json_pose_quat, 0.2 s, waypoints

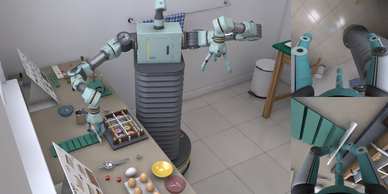R 511 -375 36, 0 0 -100, -43 90 0, 14, tips 0 -15 147, 13 8 147, -14 8 147. L 358 289 354, 0 0 -100, 34 -94 0, 142, tips 0 82 147, 71 -41 147, -71 -41 147. Base. Camera 1874 -145 1200, -83 3 -56, 4 100 -1
{"right": {"position": [0.511, -0.375, 0.036], "rotation": [0.001, -0.222, 0.975, -0.001], "gripper": 0.014, "thumb": [0.000, -0.015, 0.147], "index": [0.013, 0.008, 0.147], "middle": [-0.014, 0.008, 0.147]}, "left": {"position": [0.358, 0.289, 0.354], "rotation": [0.001, -0.985, -0.173, 0.001], "gripper": 0.142, "thumb": [0.000, 0.082, 0.147], "index": [0.071, -0.041, 0.147], "middle": [-0.071, -0.041, 0.147]}, "base": [0.000, 0.000, 0.000]}

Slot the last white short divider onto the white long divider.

{"right": {"position": [0.511, -0.376, 0.035], "rotation": [0.002, -0.222, 0.975, -0.001], "gripper": 0.000, "thumb": [0.000, -0.010, 0.147], "index": [0.008, 0.005, 0.147], "middle": [-0.009, 0.005, 0.147]}, "left": {"position": [0.358, 0.288, 0.355]}}
